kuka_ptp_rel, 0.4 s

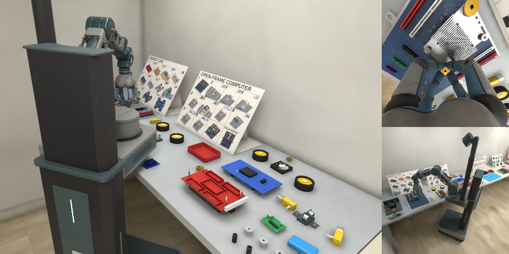R joints -85 74 42 82 0 56 133, 525 255 72, 0 0 -100, -52 -85 0, 15, tips 0 -16 156, 17 0 157, 0 17 156, -17 0 157. Torso joints 582. Base. Camera -762 -521 558, 88 27 -39, 32 -95 5

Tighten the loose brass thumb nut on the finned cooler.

PTP_REL {A1 -1.67, A2 1.85, A3 1.28, A4 -1.93, A5 -0.30, A6 0.64, A7 27.78}
GRIP(0.0)
SET_torso({t1 1.3})
